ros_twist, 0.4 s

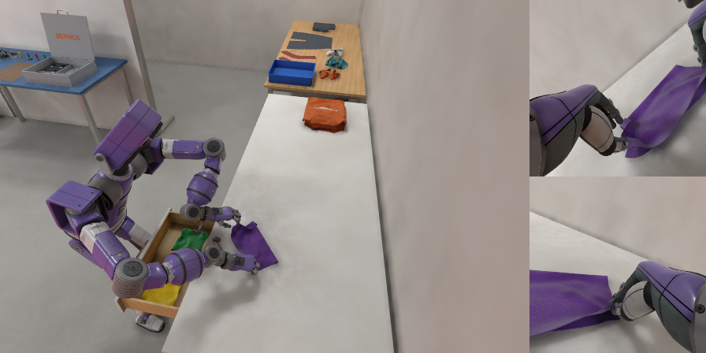R 649 -42 824, 23 33 -92, 95 14 29, 0, tips 15 43 124, 22 49 125, 7 49 126, -13 47 122. L 507 114 872, 27 33 -90, -82 -41 -39, 24, tips 15 -27 124, 21 -66 126, 4 -66 125, -13 -67 122. Base. Camera 869 -733 1956, -19 73 -66, 96 27 2

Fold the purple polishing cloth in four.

right_twist: {linear: {x: 0.000, y: 0.000, z: 0.000}, angular: {x: 0.00, y: 0.00, z: 0.00}}
right_gripper: {position: 0.000}
right_thumb: {thumb_x: 0.000, thumb_y: 0.000, thumb_z: 0.000}
right_index: {index_x: 0.000, index_y: 0.000, index_z: 0.000}
right_middle: {middle_x: 0.000, middle_y: 0.000, middle_z: 0.000}
right_ring: {ring_x: 0.000, ring_y: 0.000, ring_z: 0.000}
left_twist: {linear: {x: 0.007, y: -0.006, z: -0.001}, angular: {x: 0.01, y: 0.14, z: -0.20}}
left_gripper: {position: 0.046}
left_thumb: {thumb_x: 0.001, thumb_y: 0.020, thumb_z: 0.000}
left_index: {index_x: 0.000, index_y: -0.021, index_z: 0.000}
left_middle: {middle_x: 0.000, middle_y: -0.020, middle_z: 0.000}
left_ring: {ring_x: 0.000, ring_y: -0.021, ring_z: 0.000}
cmd_vel: {linear: {x: 0.000, y: 0.000}, angular: {z: 0.000}}
